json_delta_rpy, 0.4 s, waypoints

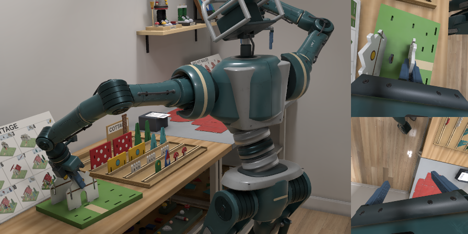R 361 -328 1257, 1 0 -100, 58 82 0, 110. L 197 568 892, 11 -46 -88, -93 -35 7, 6. Base. Camera -1243 1032 1510, 83 -49 -26, -51 -86 -3

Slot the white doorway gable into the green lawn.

{"right": {"position": {"x": 0.2, "y": 0.1, "z": 0.0}}, "left": {"position": {"x": -5.6, "y": -2.2, "z": -4.7}, "rotation": {"roll": 1.4, "pitch": -3.5, "yaw": -0.1}, "grip": 0.00}}
